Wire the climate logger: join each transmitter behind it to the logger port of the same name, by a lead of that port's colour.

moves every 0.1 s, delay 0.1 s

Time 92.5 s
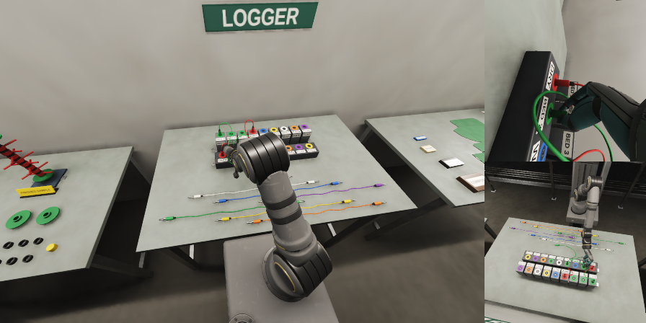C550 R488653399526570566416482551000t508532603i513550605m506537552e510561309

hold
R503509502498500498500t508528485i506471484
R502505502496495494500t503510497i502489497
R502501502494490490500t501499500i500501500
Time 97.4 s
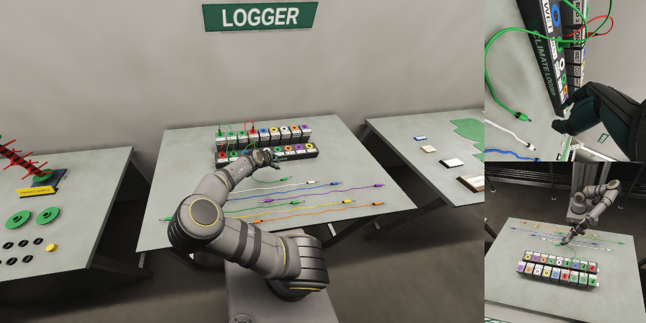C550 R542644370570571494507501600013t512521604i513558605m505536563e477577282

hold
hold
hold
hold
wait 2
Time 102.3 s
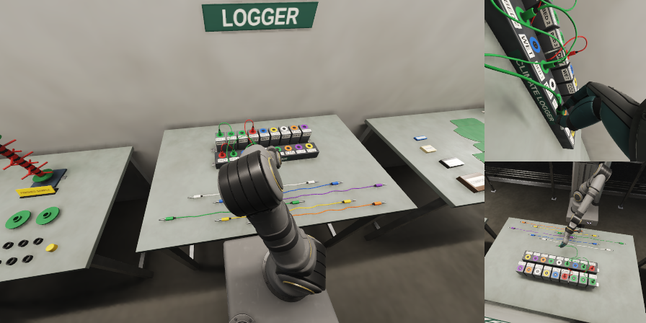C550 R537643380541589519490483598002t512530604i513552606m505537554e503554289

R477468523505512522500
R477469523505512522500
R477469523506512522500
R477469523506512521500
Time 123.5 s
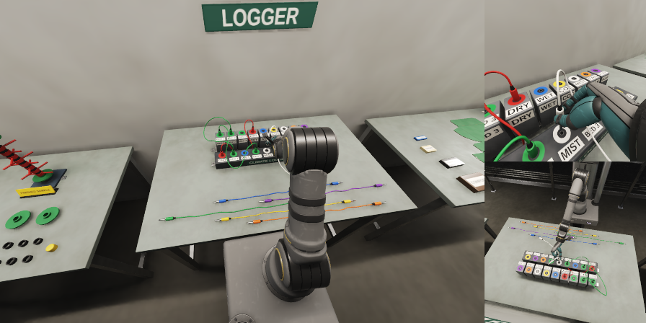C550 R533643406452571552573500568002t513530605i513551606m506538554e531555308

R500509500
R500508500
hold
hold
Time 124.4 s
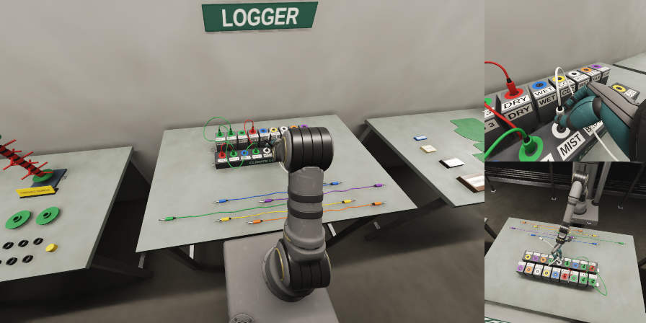C550 R533647406452571552573500568002t512530604i513551606m506538555e531557311

R500507499
R500510500t503524489i500475487
R500512500t504520492i503479491m500500499
R499514500t504523491i504477490
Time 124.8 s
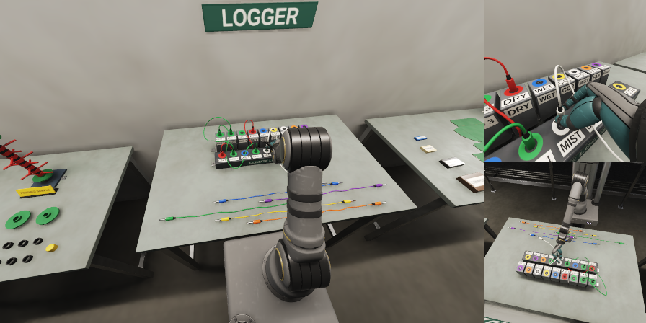C550 R533649405452571552573500568001t511530604i513550606m506538554e531558312

R498515500t505527488i505473487
R498516500t505530485i505470484
R499518500t505533482i506466480
R498518500t505536479i507463477
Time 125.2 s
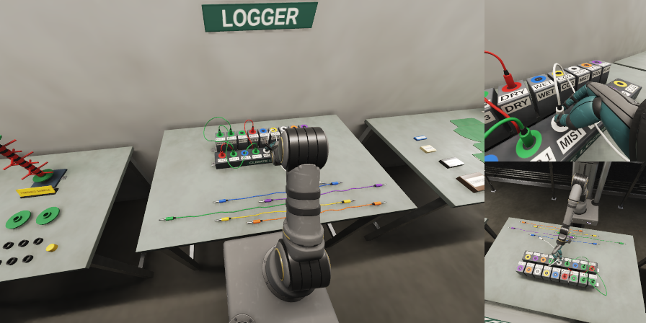C550 R533652406452570553573499568001t513531604i514550606m506538553e531560314

R499515499t506538475i509461473
R498512499498499500500
Rt504530484i506468482
R499507500t500511496i501488496
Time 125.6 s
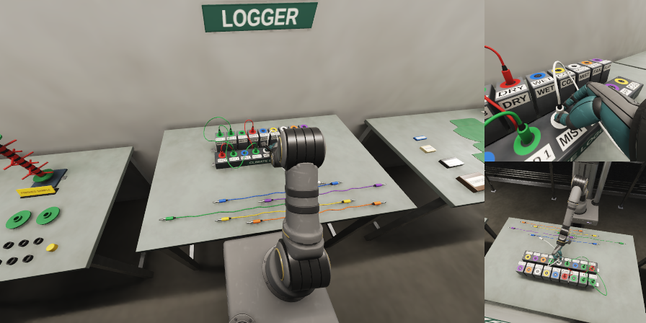C550 R533654406452570553573499568000t514532604i514551606m506538553e531561316

R499503500t499499500i500501500
R499501500t499498500
Rt499497500i500500499
Rt499497500i500501499
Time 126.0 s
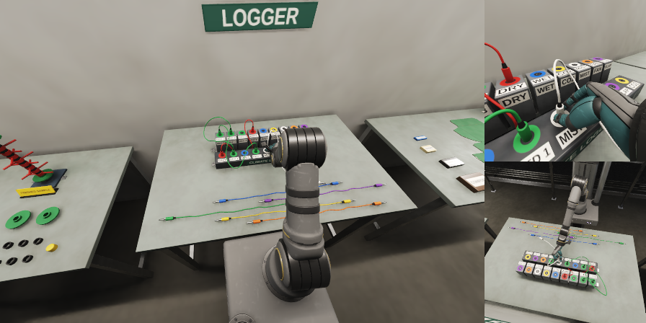C550 R533655405452571552573500568003t514530604i513554607m506538553e531561315

R500499500t500495500i500504499m500500501
Rt499493500i499506499m500499505
Rt499494500i499504499
R502498499i499501500m499500505
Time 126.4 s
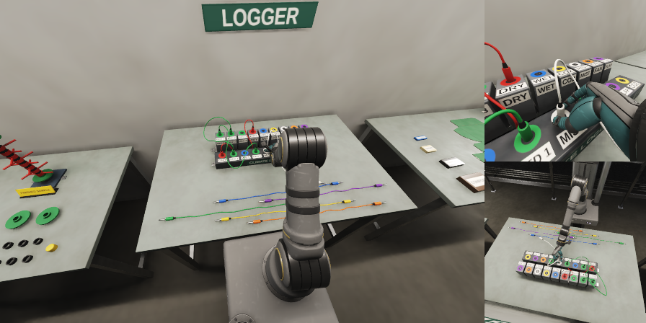C550 R533655405452571551573500569010t514525604i513557605m506537555e531561315

R507493494i500499500m499500505
R514486488m500500502
R521474482499500499500m500500502
R524465479497500497500i500499500m500500502
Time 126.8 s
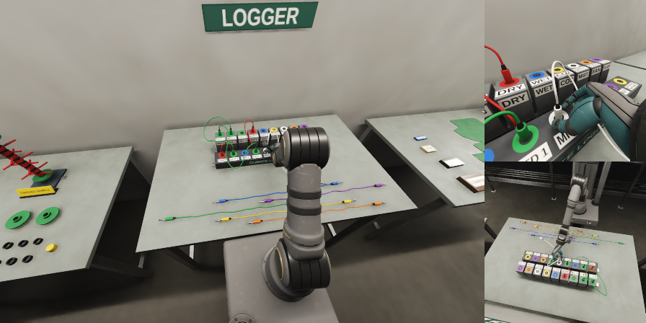C550 R535653404452571551573500569014t513521604i513559605m505536561e532559313

R520465482493499492500
R513471488489499487500
R507477493485498483500
R504480496483498482500
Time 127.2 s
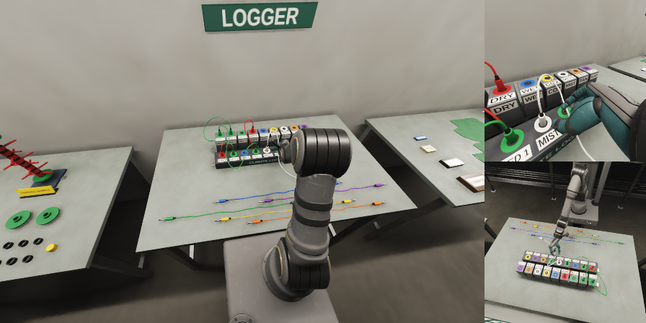C550 R541643398456577547573499569014t513521604i513558605m505536562e534552304

R503481496483498482500
R503481496483498482500
R505484495483498481500
R507488493483498481500
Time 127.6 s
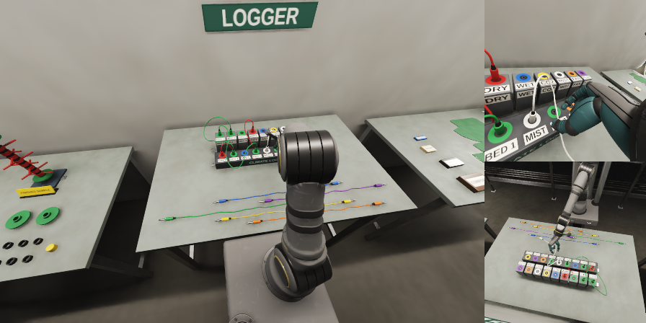C550 R543638396472591531571498571014t513521604i513558605m505536562e525551299

R508496493483498480500
R508503493483498480500e481509507
R506509494483498480500
R505512495483498481500
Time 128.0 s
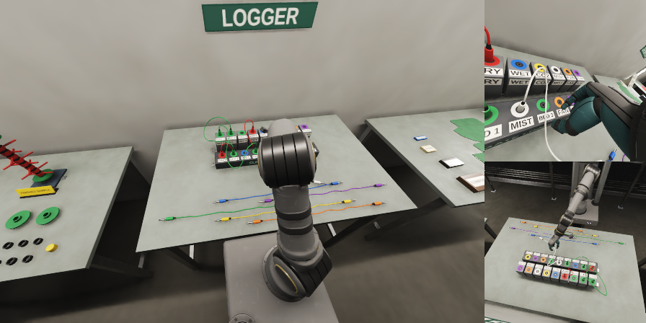C550 R545636393491599512568497573014t513521604i513558605m505536562e518552300

R504515496483498481500
R503516497483498481500
R503517498483498481500
R502518498483498481500
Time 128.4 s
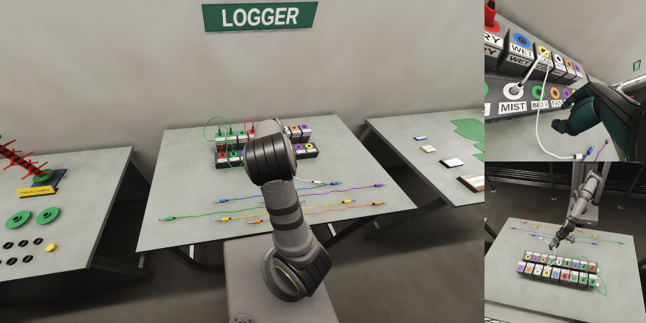C550 R547640391512599494566497575014t513521604i513558605m505536562e512557304

R503518498483498481500
R503518497483498481500
R503518497483498481500
R503519497483498481500
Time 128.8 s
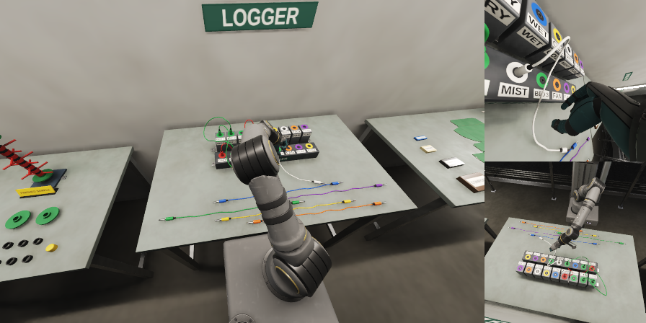C550 R549645389532592476564498577014t513521604i513558605m505536562e506565310

R503520497483498481500
R504521496484498482500
R505521495488499487500
R506520494492499492500
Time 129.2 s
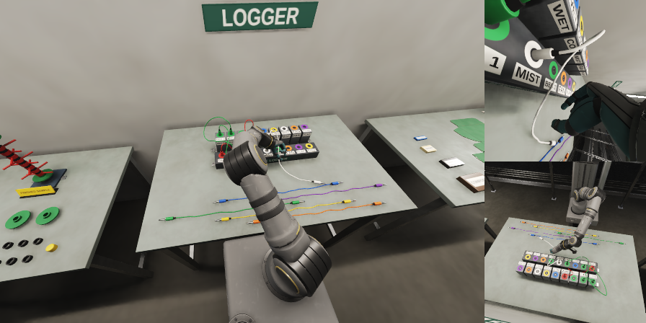C550 R550651388550577461562499579014t513521604i513558605m505536562e501575316

R505515495
hold
hold
hold
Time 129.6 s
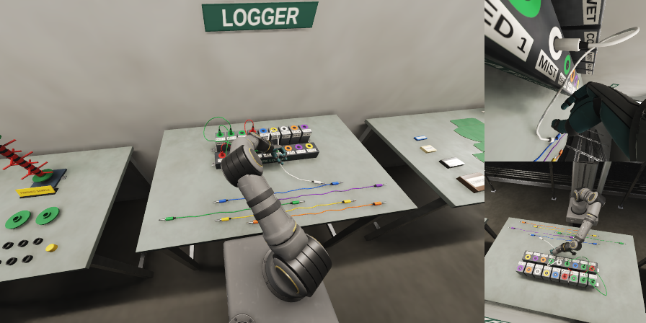C550 R552656386556571456561500579014t513521604i513558605m505536562e500580318

hold
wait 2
R508494496500498500500
R517487490500495500500
R529478482501490500500
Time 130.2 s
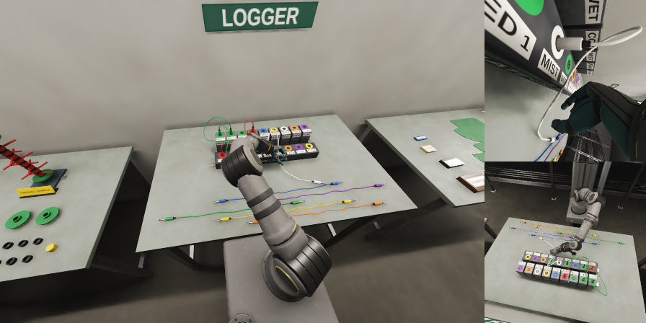C550 R552656386556571457561501579014t513521604i513558605m505536562e500580318

R539472475501486500500
R546471469500483500500
R552474465500481500500
R554488463499480500500
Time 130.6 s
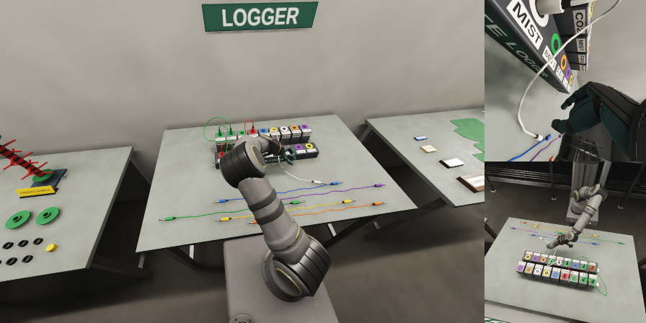C550 R563648380561571465550499587014t513521604i513558605m505536562e500570311

R554503463499479500500
R546520467499481500500
R537529473499484501500
R525529481500490501500
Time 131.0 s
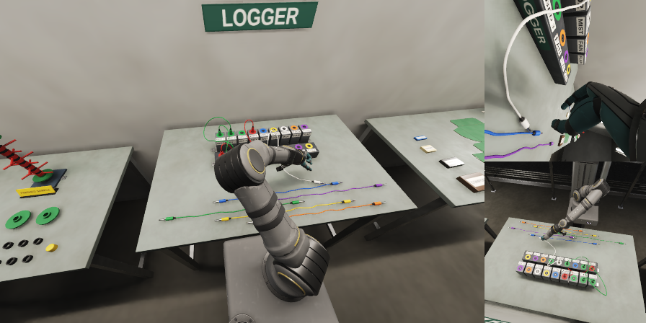C550 R580647369568570479530500595014t513521604i513558605m505536562e497569307

R517524488
R510515494
R505508497500499500500
hold
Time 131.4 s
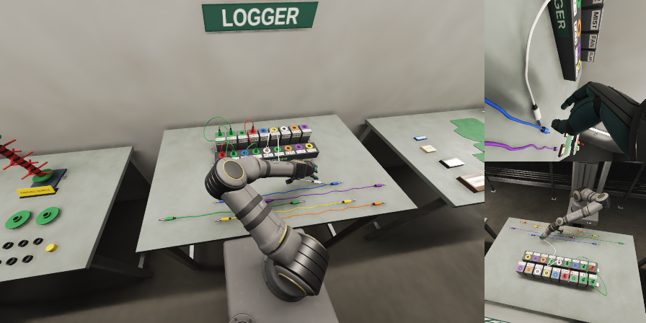C550 R587655364569571485522500598014t513521604i513558605m505536562e489585312

R501501500
hold
hold
hold
R503508500
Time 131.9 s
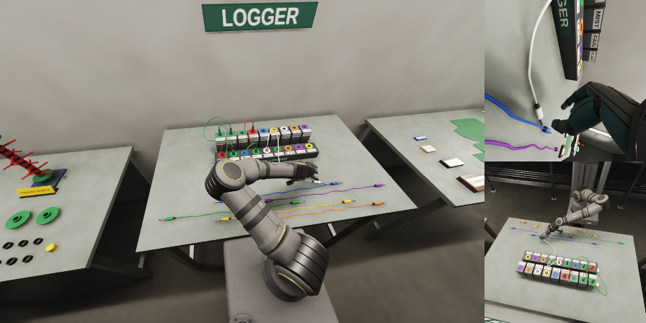C550 R587656364569571485521500598014t513521604i513558605m505536562e489587312

R506517499
R508526499500501500500
R507530499
R506529499
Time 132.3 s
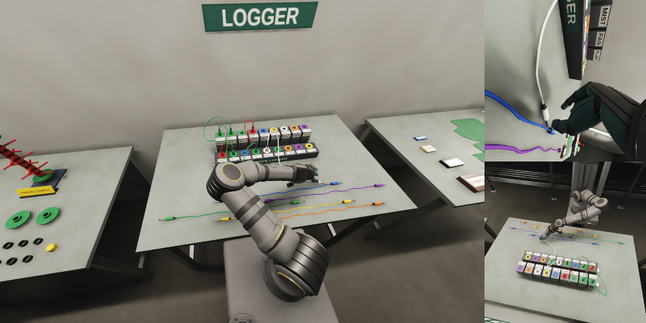C550 R589661363569571485521500598014t513521604i513558605m505536562e488592314

R504524499
R502515500
R501508500
hold
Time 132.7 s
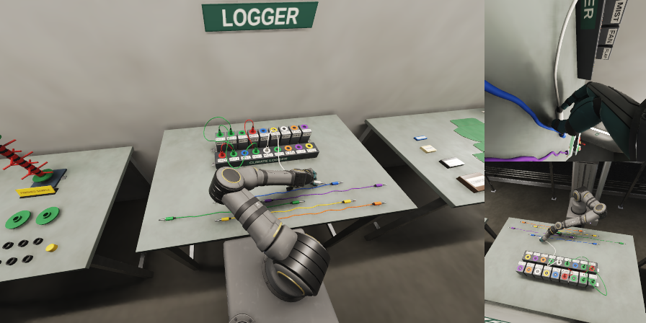C550 R590668363569571484522500598014t513521604i513558605m505536562e488600316

Rt500502500i500498500
Rt500504500i500496500
Rt501504500
Rt501504500i501495500
Rt501504500i501494500
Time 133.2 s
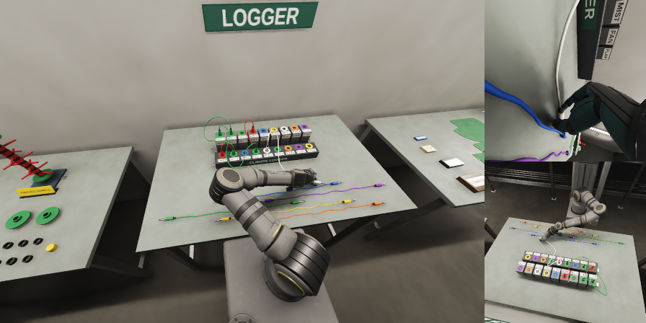C550 R590669363569571485522500598010t512524604i512557605m505536562e488601317

Rt501504500i501494500
Rt501504500i501493499
Rt500504500i501492499
Rt500504500i501492499
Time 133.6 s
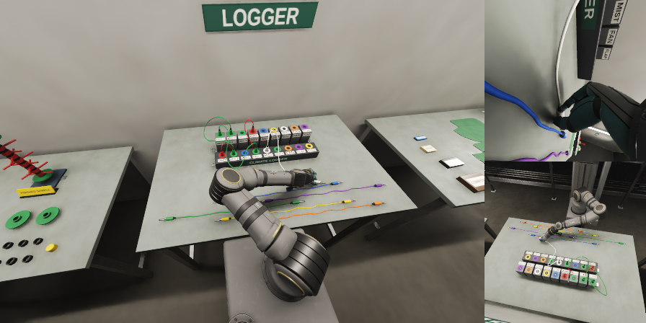C550 R590668363569570485522500598005t512528604i512554606m505536562e488601317

Rt501500500i501496499
R501502499t501505498i501492497m500500499
Rt501510496i502487495m500500497
Rt502513495i503485494
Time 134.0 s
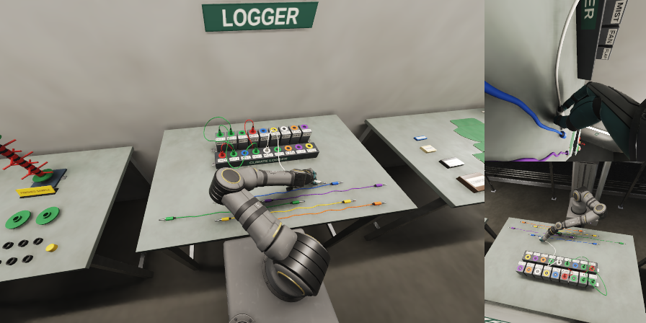C550 R590668363569570485522500598003t512529605i513552606m505536562e488601317

Rm500500497
Ri502486495m500500497
hold
Rm500500497
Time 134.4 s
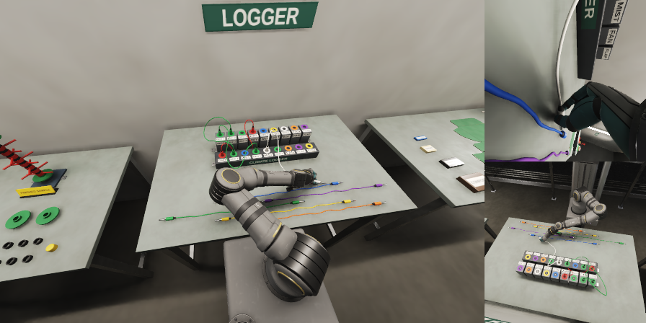C550 R590668363569570485522500598001t513530604i513551605m505537558e488601317

hold
hold
R499493503m500500498
R497483507500501501500
R495469514502502504500t501509497i502488496m500500498
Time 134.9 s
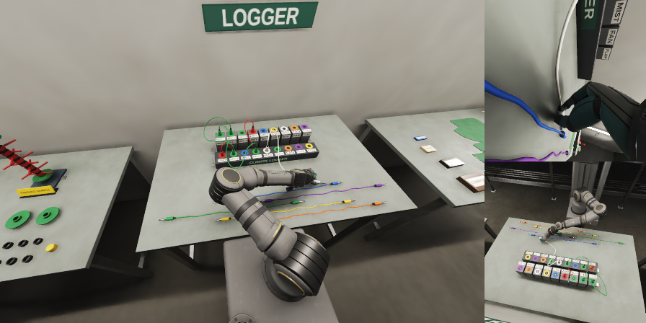C550 R589668364569571485522500598001t513530604i513551605m505537555e488601316

R493458518504503508500t500506499i501492498m500501498
R493454522507505514500t500504499i501494499m500501499
R493453524510506518500m500500501
R493455525512507520500t501506498i501494498
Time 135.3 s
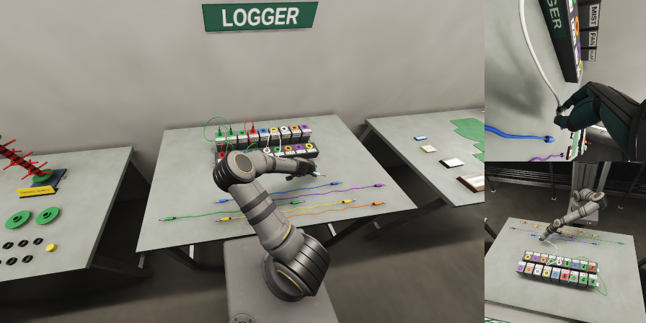C550 R587656369561578485526498597003t512529604i513551606m506538553e495582315

R492457527512507521500
R491457529513507522500
R491456531513507522500
R491454532514507521500
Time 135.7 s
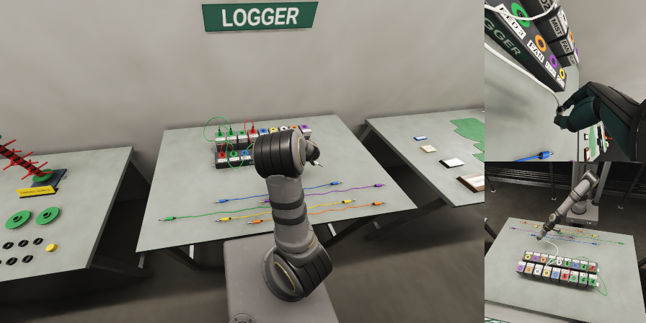C550 R583645377541591492535493594003t513529604i513551605m506537554e517557307

R490455532514507521500t501507498i501493498
R489457532513507522500t501509497i501492497m500500499
R489459532513507522500t501510497i501490497m500501499
R489461532513507523500t502511496i502489496
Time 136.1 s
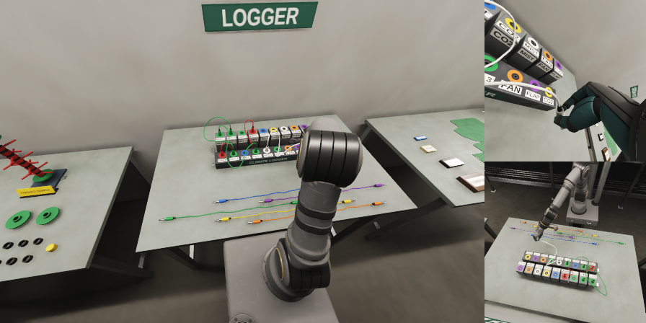C550 R579631388519598503544488589002t513529604i513551605m506537554e535550299

R488463532513507522500t502513496i502488496
R488465533513507522500i502487496
R487468534513507522500
R486473537513507523500m500500499
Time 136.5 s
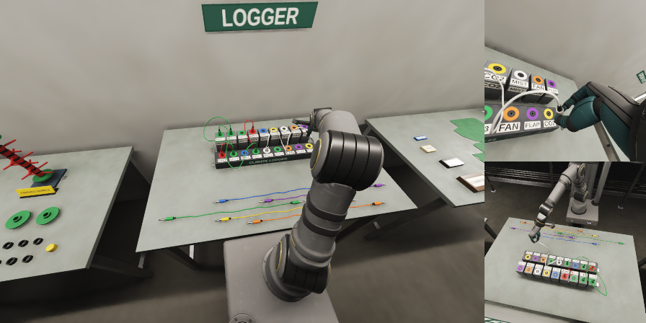C550 R575620398496599516554488583002t513530604i513551605m506538553e541550298

R485478539513507523500i502487495
R484484542513507522500
R484490543513507522500
R483497544513508522500
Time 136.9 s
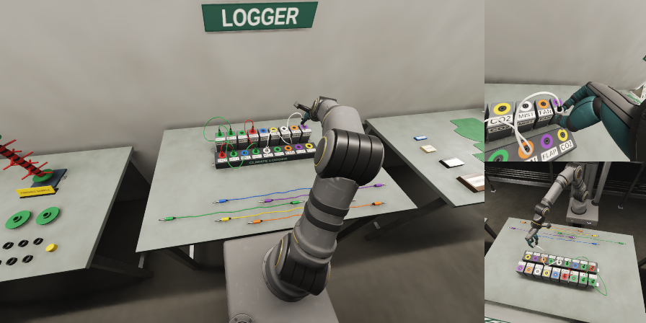C550 R570613411475592531563491577002t513529604i513550605m506538552e545552301

R483503545513508522500
R482510546513507522500
R482518546512507520500
R484528540509505515500
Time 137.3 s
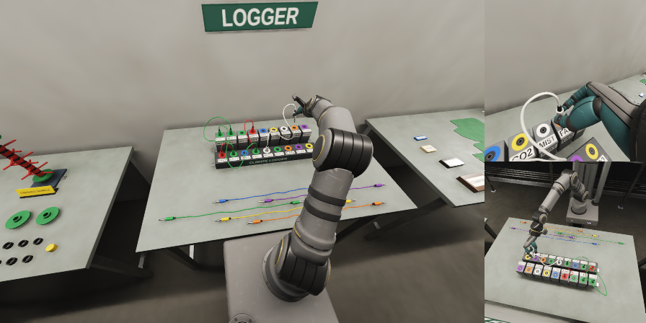C550 R563613426458578545570497571002t513529604i513550605m506538552e548558309

R486534532
R491534521
R495527511t501511496i502490496
R498517504t501507498i501494498
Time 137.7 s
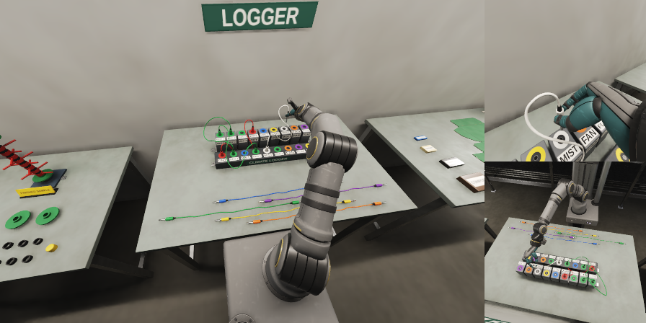C550 R559623436452571551573500569002t513529604i513550605m506538552e550568318

Rt501505499i501495499m500500501
hold
Rm500499502
hold
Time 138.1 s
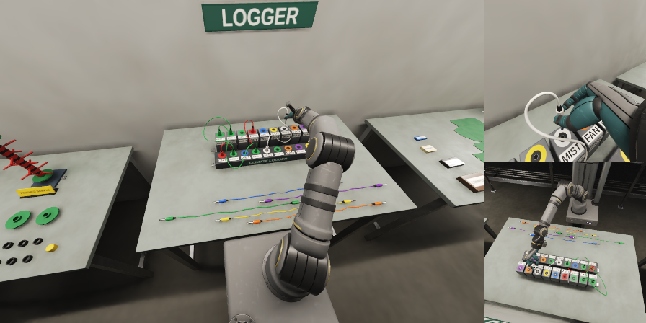C550 R559626436452571551573500569003t513529604i513551606m506538553e551570320

hold
R500506499
R499513499
R499517499
R499517499
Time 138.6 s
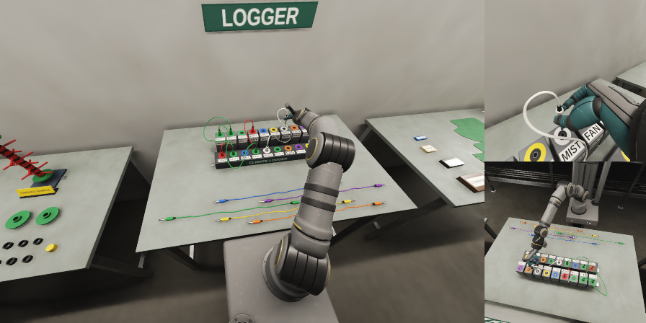C550 R559628436452571551573500569003t513529604i513551606m506537554e551570320

R500514499
R500511500
R500509500
R500507500
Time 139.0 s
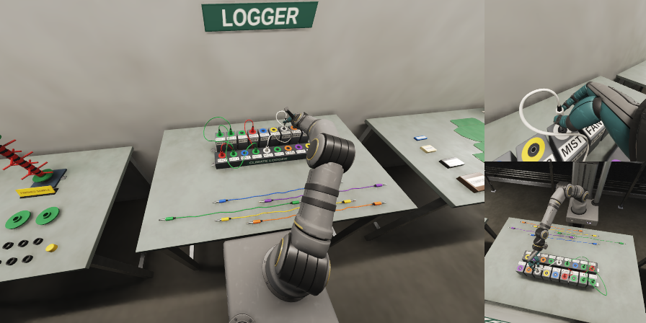C550 R559633436452571551573500569003t513529604i513551606m506537554e552572321

R500505500
hold
hold
hold
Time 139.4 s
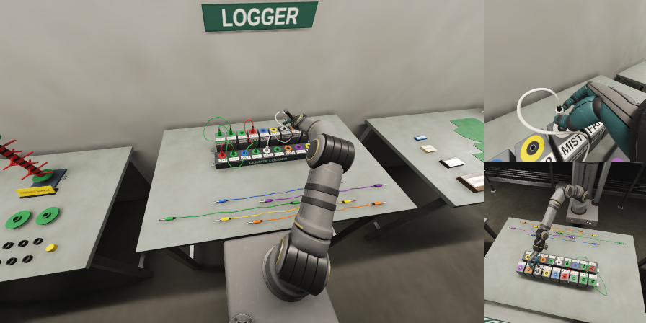C550 R559635436452571551573500569003t513529604i513551606m506537554e553573321

hold
R501501499t501511496i501489496m500500501
R502503498t502517493i503483493
R502505498t502519492i503481492m500501499
R501507499
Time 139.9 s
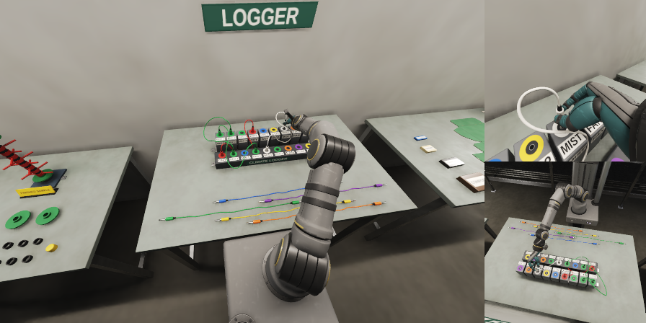C550 R559635436452571552573500569001t513530604i514551605m506537555e553573321

R500510500
R499512500m500500499
R499515500t502522490i504477490
R498517500t502526488i505474487
